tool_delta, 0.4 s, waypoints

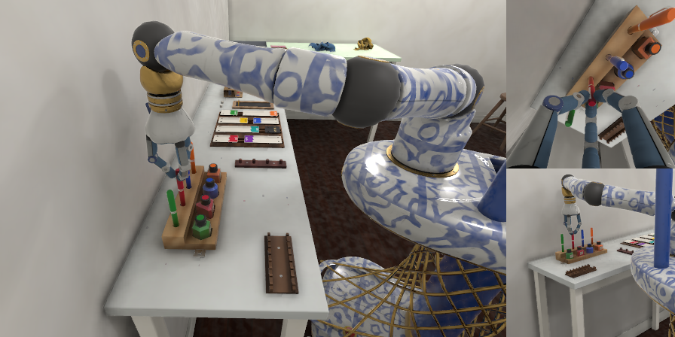R -158 338 479, -1 100 2, 99 1 13, 8, tips 0 -10 146, 10 8 147, -11 7 146. Base. Camera 471, 1 56 83, 100 -2 0

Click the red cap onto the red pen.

R500500509500500500501t499519489i475484481m521489486 B500500500
